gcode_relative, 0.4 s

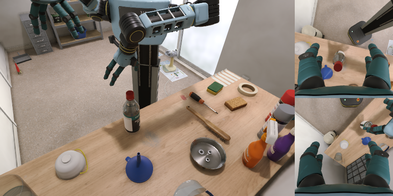R 551 -147 496, 0 0 -100, 0 100 0, 112, tips 19 -66 131, 19 66 131, -19 66 131, -19 -66 131. L 474 18 307, -24 -31 -92, -85 53 4, 112, tips 19 66 131, 19 -66 131, -19 -66 131, -19 66 131. Camera 1024 230 701, -72 -14 -68, -20 98 1

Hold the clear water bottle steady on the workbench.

T1 G91 G1 X0.0 Y-0.5 Z0.0
T2 G91 G1 X33.6 Y27.8 Z20.1 A11.4 B-8.4 C1.6 S111.7
